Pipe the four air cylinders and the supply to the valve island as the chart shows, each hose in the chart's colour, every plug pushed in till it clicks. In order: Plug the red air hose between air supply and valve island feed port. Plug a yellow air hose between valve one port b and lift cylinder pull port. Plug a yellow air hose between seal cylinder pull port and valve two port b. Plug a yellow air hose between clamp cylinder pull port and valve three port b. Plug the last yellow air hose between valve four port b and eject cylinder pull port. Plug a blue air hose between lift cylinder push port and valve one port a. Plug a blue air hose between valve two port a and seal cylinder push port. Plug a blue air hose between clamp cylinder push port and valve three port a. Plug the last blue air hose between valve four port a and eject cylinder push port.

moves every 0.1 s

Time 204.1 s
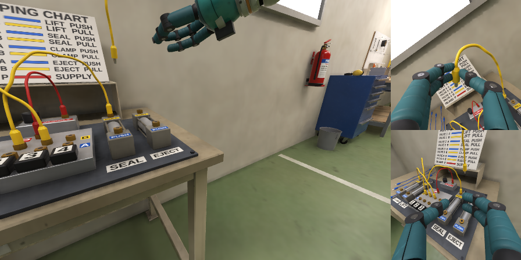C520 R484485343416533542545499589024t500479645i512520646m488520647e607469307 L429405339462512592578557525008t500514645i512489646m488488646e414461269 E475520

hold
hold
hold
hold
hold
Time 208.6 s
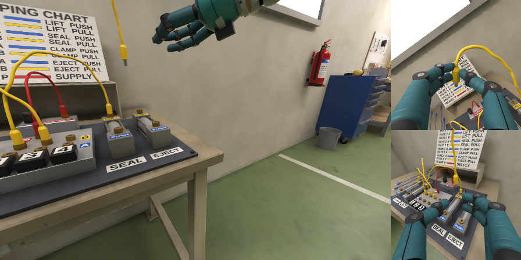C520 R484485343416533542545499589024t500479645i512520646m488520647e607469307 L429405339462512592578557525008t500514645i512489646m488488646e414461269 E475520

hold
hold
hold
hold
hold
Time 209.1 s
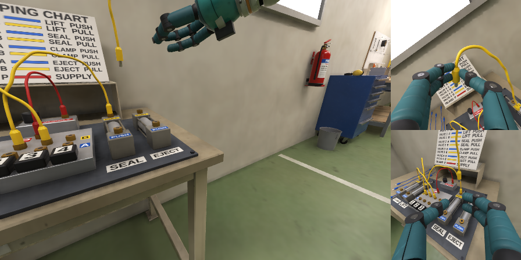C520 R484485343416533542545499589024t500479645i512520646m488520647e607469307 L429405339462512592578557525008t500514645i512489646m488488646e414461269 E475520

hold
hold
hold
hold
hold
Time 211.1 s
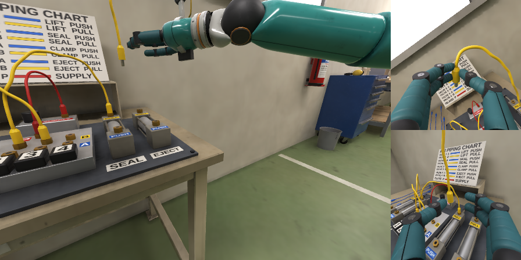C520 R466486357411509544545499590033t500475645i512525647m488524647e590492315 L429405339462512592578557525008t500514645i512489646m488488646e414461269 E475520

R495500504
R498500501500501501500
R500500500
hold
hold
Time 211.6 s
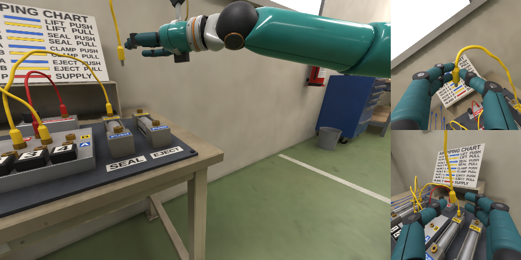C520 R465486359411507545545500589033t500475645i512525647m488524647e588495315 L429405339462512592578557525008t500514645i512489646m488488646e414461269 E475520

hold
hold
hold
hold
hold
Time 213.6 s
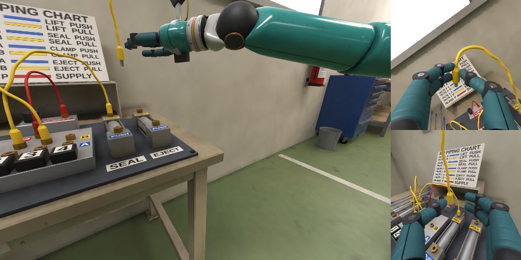C520 R465486359411507545545500589033t500475645i512525647m488524647e588495315 L429405339462512592578557525008t500514645i512489646m488488646e414461269 E475520

hold
hold
hold
hold
hold
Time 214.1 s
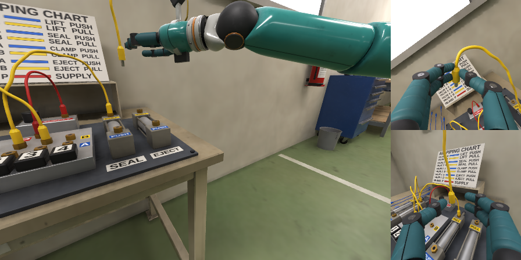C520 R465486359411507545545500589033t500475645i512525647m488524647e588495315 L429405339462512592578557525008t500514645i512489646m488488646e414461269 E475520

hold
hold
hold
hold
hold
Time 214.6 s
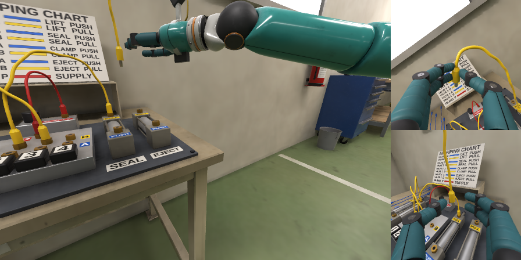C520 R465486359411507545545500589033t500475645i512525647m488524647e588495315 L429405339462512592578557525008t500514645i512489646m488488646e414461269 E475520

hold
hold
hold
hold
hold
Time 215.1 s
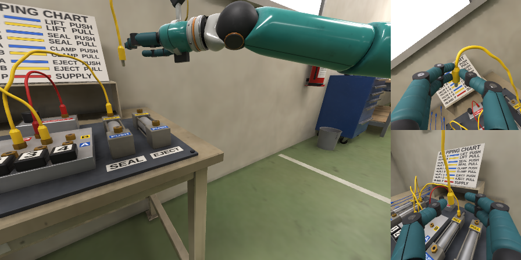C520 R465486359411507545545500589033t500475645i512525647m488524647e588495315 L429405339462512592578557525008t500514645i512489646m488488646e414461269 E475520

hold
hold
hold
R494502501501499500500
R488504502
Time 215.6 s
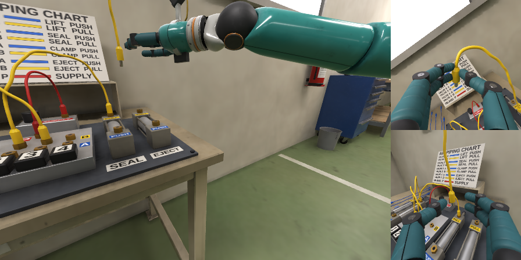C520 R464486359411507545545500589033t500475645i512525647m488524647e588495315 L429405339462512592578557525008t500514645i512489646m488488646e414461269 E475520

R484505502501500501500
R483505502
R484503504
R487501504
R490500504
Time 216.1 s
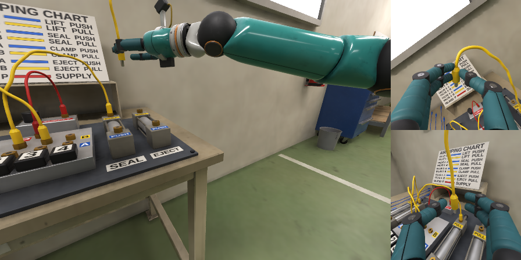C520 R455488360411506545545499589033t500475645i512525647m488524647e579499317 L429405339462512592578557525008t500514645i512489646m488488646e414461269 E475520

R492500504e492497503
R495500503e496496502
hold
hold
hold
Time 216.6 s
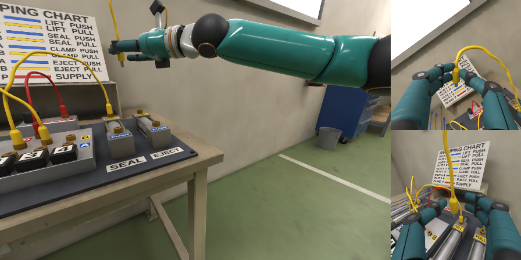C520 R453489361411506545545499589033t500475645i512525647m488524647e577498318 L429405339462512592578557525008t500514645i512489646m488488646e414461269 E475520

hold
hold
hold
Rt500503500i500497500m500497500
Rt500505500i500495500m500495500
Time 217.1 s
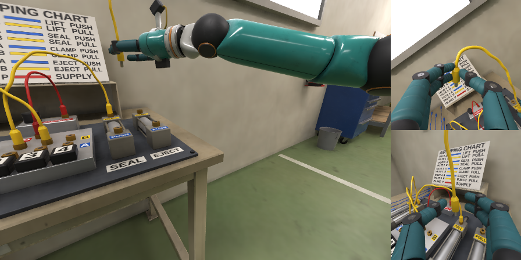C520 R453489361411506545545499589033t500475645i512525647m488524647e577498318 L429405339462512592578557525008t500514645i512489646m488488646e414461269 E475520

Rm500495500
Rt500505500i500495500m500495500
Rt500505500i500495500m500495500
Rt500505500i500495500m500495500
Rt500505500i500495500m500495500
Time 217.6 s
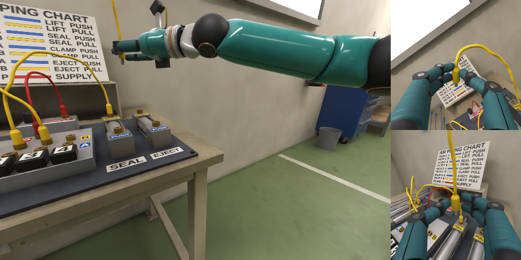C520 R453489361411506545545499589017t500483645i512517647m488517647e577498318 L429405339462512592578557525008t500514645i512489646m488488646e414461269 E475520

Rt500505500i500495500m500495500
Rt500500501i500495500m500495500
Rt500505498i500496498m500496498
Rt500517492i500488495m500488495
Rt500528485i500481491m500481491
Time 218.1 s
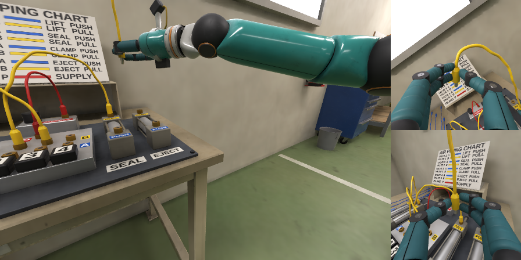C520 R453489361411506545545499589011t500485646i512513646m488513646e577498318 L429405339462512592578557525008t500514645i512489646m488488646e414461269 E475520

Rt500529482i500479489m500479489
Rt500529483i500477489m500477489
Rt500528484
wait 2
Rt500516493i500487495m500487495
Rt500502500i500499500m500499500
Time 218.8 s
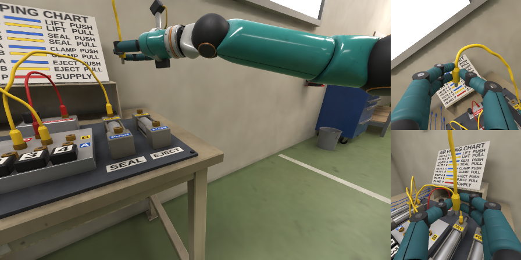C520 R453489361411506545545499589010t500487645i512514646m488513647e577498318 L429405339462512592578557525008t500514645i512489646m488488646e414461269 E475520

Rt500499500i500501500m500501500
Rt500498500i500502500m500502500
Rt500497499i500503499m500503499
Rt500493499i500507499m500507499
Rt500490500i500509500m500509500
Rt500492500
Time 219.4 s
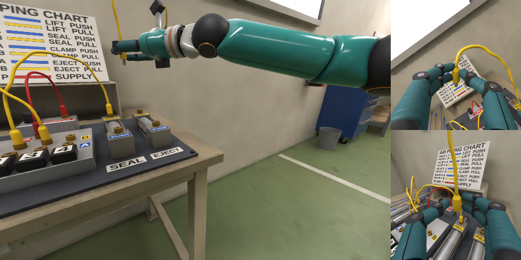C520 R453489361411506545545499589025t500479645i512521646m488520646e577498318 L429405339462512592578557525008t500514645i512489646m488488646e414461269 E475520

Rt500496501i500504501
hold
hold
hold
hold
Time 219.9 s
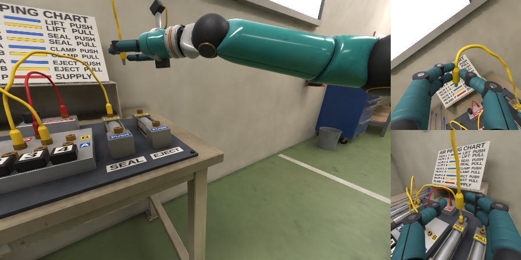C520 R453489361411506545545499589033t500475646i512525647m488524647e577498318 L429405339462512592578557525008t500514645i512489646m488488646e414461269 E475520

hold
hold
R501500500
hold
hold
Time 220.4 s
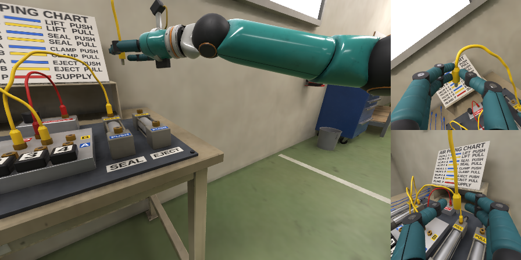C520 R454489361411506545545499589033t500475646i512525647m488524647e577498318 L429405339462512592578557525008t500514645i512489646m488488646e414461269 E475520

R500500499
R501500499
R506500497
R514500494
R520500491
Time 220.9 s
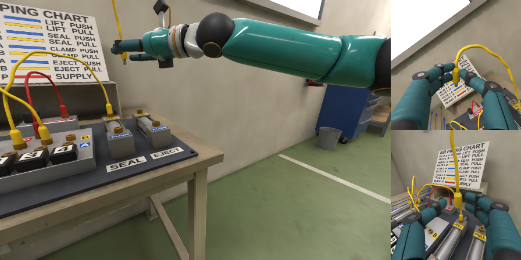C520 R455489360411506545545499589033t500475646i512525647m488524647e580499317 L429405339462512592578557525008t500514645i512489646m488488646e414461269 E475520

R523500489
R523499489
R519500491
R513500494
R506500498501500500500
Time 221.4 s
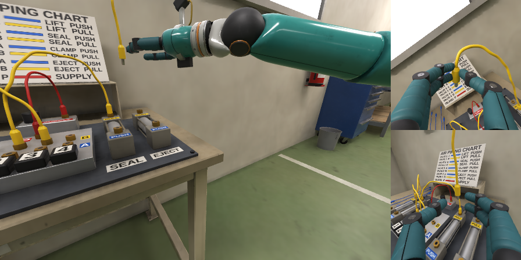C520 R467489355411506545545499589033t500475646i512525647m488524647e591498313 L429405339462511592578557525008t500514645i512489646m488488646e414461269 E475520

hold
hold
hold
hold
hold
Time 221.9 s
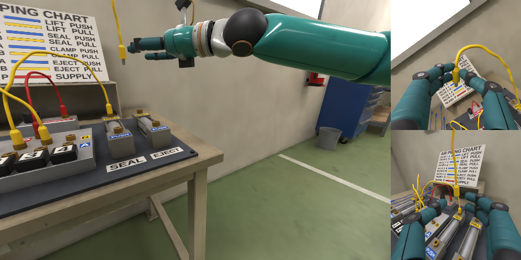C520 R467489355411506545545498589033t500475646i512525647m488524647e591498312 L429405339462512592578557525008t500514645i512489646m488488646e414461269 E475520

hold
hold
R498498502499500500500
R497496504
R496495505499500500500
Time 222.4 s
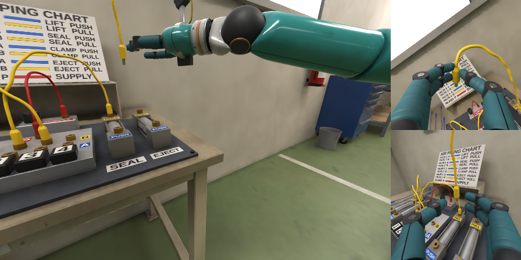C520 R466488356411506545545499589033t500475646i512525647m488524647e591498313 L429405339462512592578557525008t500514645i512489646m488488646e414461269 E475520

R496495504499500499500
hold
R500499501
hold
hold
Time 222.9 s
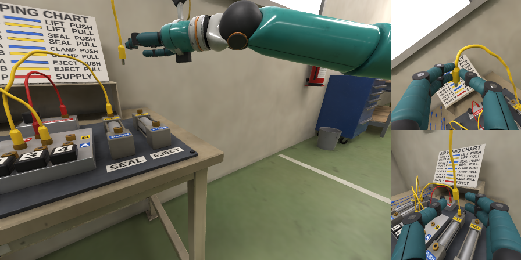C520 R466486357411507545545499589033t500475646i512525647m488524647e590495314 L429405339462512592578557525008t500514645i512489646m488488646e414461269 E475520

hold
hold
hold
hold
hold
R494501503500500501500
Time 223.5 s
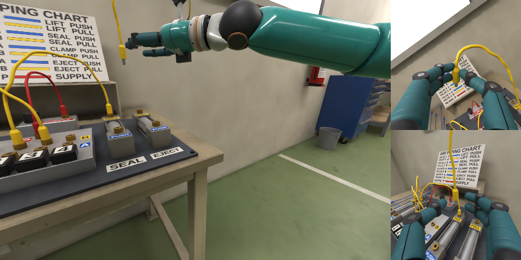C520 R466486357411507545545499589033t500475646i512525647m488524647e590495314 L429405339462512592578557525008t500514645i512489646m488488646e414461269 E475520

R488502507
R483502509501500501500e483502507
R482502509e482502507
R483501507
R486500506501500500500
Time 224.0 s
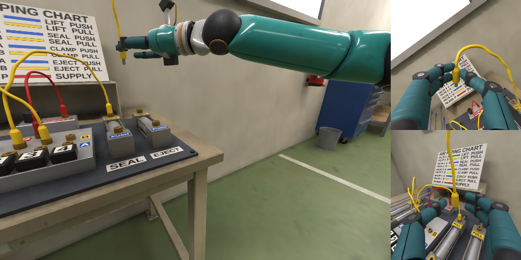C520 R457487361411506545545499589033t500475646i512525647m488524647e581497317 L429405339462512592578557525008t500514645i512489646m488488646e414461269 E475520

R489501505
R491500505
hold
R499500501
hold
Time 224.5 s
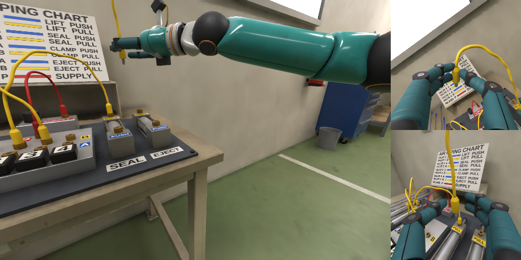C520 R454487363411505545545498589033t500475646i512525647m488524647e577497319 L429405339462512592578557525008t500514645i512489646m488488646e414461269 E475520

hold
Rt500505500i500494500m500495500
hold
Rt500505500i500494500m500495500
Rt500505500i500494500m500495500
Rt500505500i500494500m500495500
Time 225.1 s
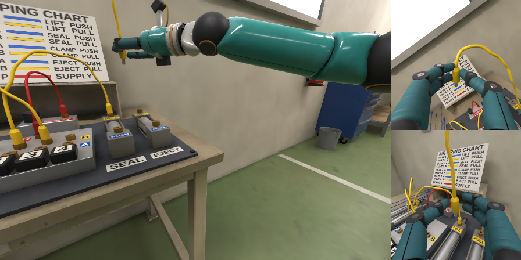C520 R454487363411505545545498589022t500480646i512519647m488520647e577497319 L429405339462512592578557525008t500514645i512489646m488488646e414461269 E475520

Rt500505500i500494500m500495500
Rt500505500i500494500m500495500
Rt500505500i500494500m500495500
Rt500501500i500494500m500499500
Rt500511495i500491496m500492497
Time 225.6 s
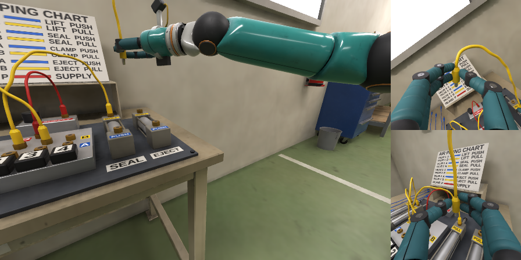C520 R454487363411505545545498589011t500485646i512512648m488514647e577497319 L429405339462512592578557525008t500514645i512489646m488488646e414461269 E475520

Rt500522488i500483491m500483492
Rt500531481i500477487m500477488
Rt500530482i500476487m500476488
Rt500529483m500477489
hold
hold
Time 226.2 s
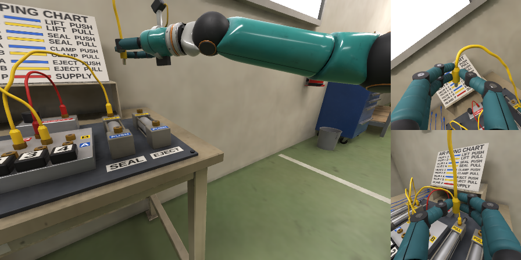C520 R454487363411505545545498589007t500487645i512511647m488513646e577497319 L429405339462512592578557525008t500514645i512489646m488488646e414461269 E475520

R502498501501499499500 L498506498499501500500
R504496501502498496500 L495513494498501499500
R507492502504497493500 L490523489496502499500
R509488503506496491500 L487531486495503498500e482522491
R511486505507495489500 L484539483494504498500
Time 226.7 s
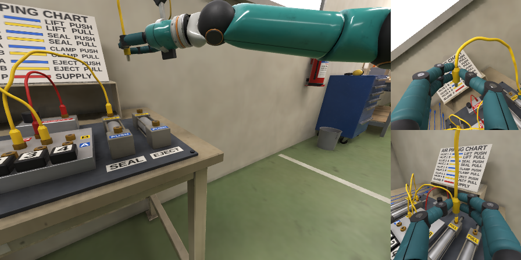C520 R456484364410511542541489591007t500487645i512511647m488513646e581485321 L425414335465517592580557520008t500514645i512489646m488488646e409468267 E475520

R513484505507495487500 L481542481493504498500
R515484505507495486500 L481544481492504497500t500478488i500518491m500519491
R515484506507495487500 L482543481493503497500t500475486i500520490m500521490
R512487506506495489500e501444492 L486535484494503498500t500472484i500522489m500524488
R509491504504497492500e498459493 L489525489495502499500
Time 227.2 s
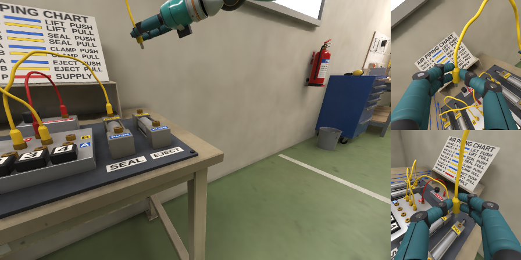C520 R464476367410526536528470591007t500487645i512511647m488513646e585453319 L416436325472529592583555508008t500513644i512489646m488488646e400486259 E475520

R507493503504498493500e497466492 L491521491496502499500t500475486i500520490m500522490e496507494
R507492503504498493500e497470492 L492522491496502499500t500481491i500516493m500517493e492516488
R510488505505497492500 L488529487495502498500i500515493e485520479
R512484506507496489500 L484536483494503498500e473519465
R513489504507495487500 L483542483493504498500e467518457
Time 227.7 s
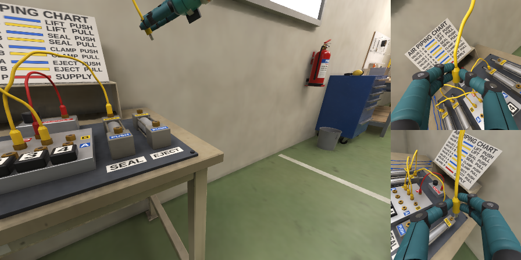C520 R469471369413536535518458589007t500487645i512511647m488513646e586443316 L410452318477538590585553499008t500513645i512489646m488488647e392495248 E475520

R511484503507495489500 L484536484494504498500t500479490i500517493m500518492e470512456
R509488503505496492500 L488528487495503498500t500480490i500515493m500517492e480509467
R506493502503497494500 L493519492
R503497502 L497510496498501500500
L499502499
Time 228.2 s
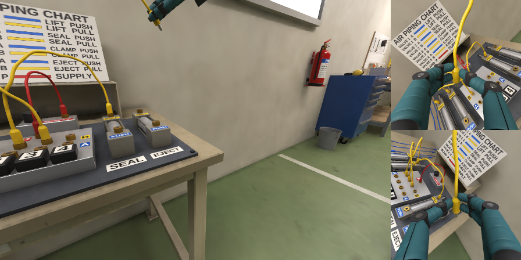C520 R473465370417545532506450586007t500487645i512511647m488513646e587442315 L405465312482545588586551492008t500513645i512489646m488488647e383500234 E475520

R500500500 L499500500
hold
hold
R498500501500501501500 L502500502501498499500
R496500503498503503500 L505500504503496497500
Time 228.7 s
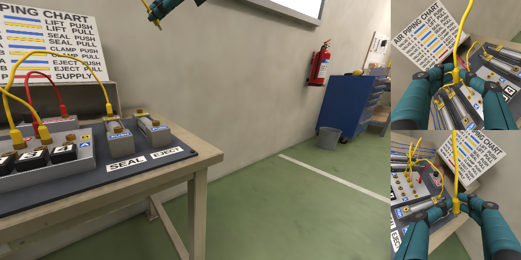C520 R473465371417545533507450586007t500487645i512511647m488513646e587443315 L405465313481545588586551493008t500513645i512489646m488488647e383501234 E475520

R494500505496505505500 L510501507505493496500
R492501507495508507500 L514501510506490495500
R490501508494510508500 L516501513507487494500
R489503508493510508500 L517502514508487494500
R488508508493510509500 L518509513509487494500
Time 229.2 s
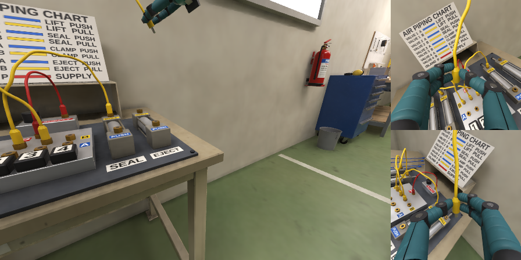C520 R469465375417538541525460588007t500487645i512511647m488513646e583440316 L412466318468537587590542515008t500513645i512489646m488488647e391503242 E475520

R489514507493510508500 L517516512509487494500
R489524505493509508500e493525511 L516528512508488494500e518520504
R490531507494508508500 L515537512507489494500e518525498
R491539509494509508500 L515546512507489494500e520531494
R491541509494510509500 L515550512507489494500e523532493
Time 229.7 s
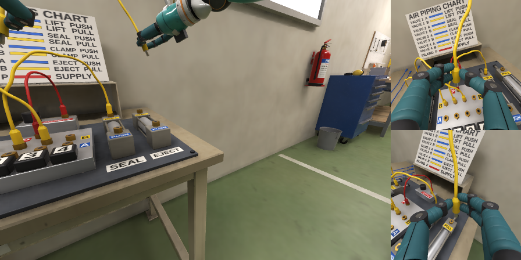C520 R462482379420531551546477586007t500487645i512511647m488513646e579454321 L421484325451528583587526542008t500513645i512489646m488488646e401515244 E475520

R491545508494510509500 L515553512507488494500e525532492
R491544508494510509500 L516552513508488494500e527529492
R489542508495508509500 L513550513508490496500e524525491
R488540509497507508500e483563495 L508547513507492497500e519520491
R487536510499505507500e481565490 L502541513507494499500e512515491
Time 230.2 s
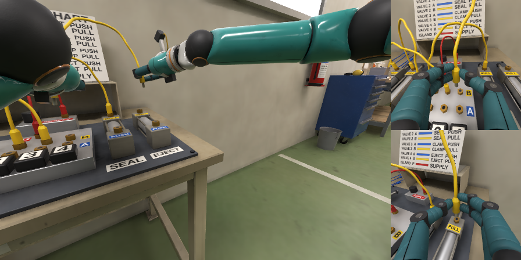C520 R456505384424524560561493579007t500487645i512511647m488513646e572485323 L427511332438522575578512561008t500513645i512489646m488488646e414529240 E475520

R487532511502503507500e479556487 L496534514507497502500e505510491
R487527511504502507500e479544487 L492529514506499503500e500506491
R487525510504501506500 L490526513505500504500
R489519508504500505500 L491520510504501503500
R493513505503500503500 L494513507503501502500e502505494
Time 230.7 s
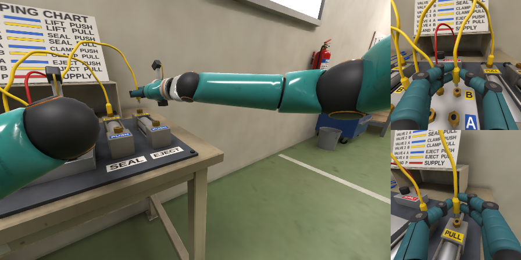C520 R450518389423513563562495578007t500487645i512511647m488513646e561508317 L423524338436510576577510563008t500513645i512489646m488488646e415533236 E475520

R496506502 L497506504e504504497
R499502501
R500500500500500501500
R500500500
hold
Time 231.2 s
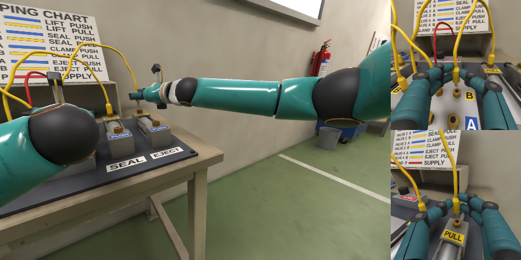C520 R449519389423511563563496578007t500487645i512511647m488513646e559511315 L422525339436510576577509563008t500513645i512489646m488488646e416534235 E475520

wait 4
R499499500
hold
hold
R501505500 L500505501
R501510501 L500510501
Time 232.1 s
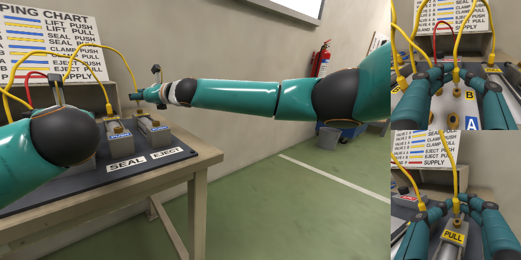C520 R449520390423511563563496578007t500487645i512511647m488513646e559511315 L422526339436510576577510563008t500513645i512489646m488488646e416534235 E475520

R501512501 L500512501
R500509501 L500509500e507506496
R500508500 L500508500e509507495
R501507500 L500507500e508507496
R500504500 Le505504498
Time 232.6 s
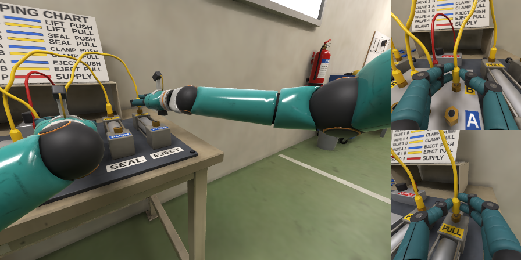C520 R449524390423511563563495578007t500487645i512511647m488513646e558515313 L422530340436509576577509563008t500513645i512489646m488488647e419537233 E475520

L500503500499500500500t500478488i500518491m500519491
Lt500475486i500520490m500522490
Lt500473484i500522488m500524488
Li500522489
hold
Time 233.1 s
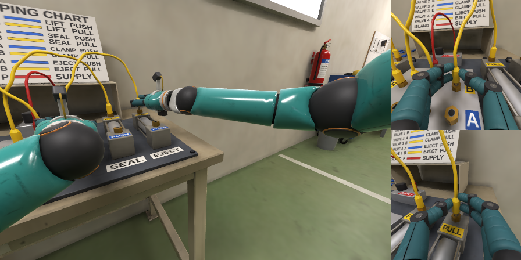C520 R449524390423511563563495578007t500487645i512511647m488513646e558515313 L422530340436509576577510563007t500513644i512489646m488488646e420537233 E475520

hold
R501504500500500499500 L500505500497500498500
R501507500499500498500 L500508500495500496500
R501511500497500497500 L500510500493500494500
R500513500497500496500 L500513500492500494500
R500517500 L500517500494500496500
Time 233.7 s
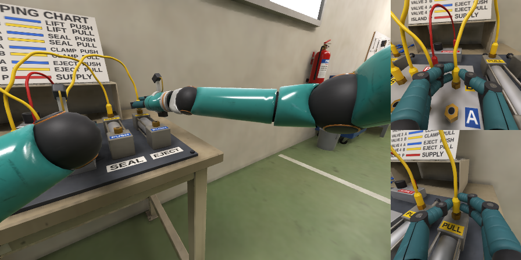C520 R449526390423514562562495578007t500487645i512511647m488513646e558513314 L422532340437519575577510563007t500513644i512489646m488488647e421537234 E475520

R501519501498501498500 L500519500
L500516500
R500515501
hold
hold
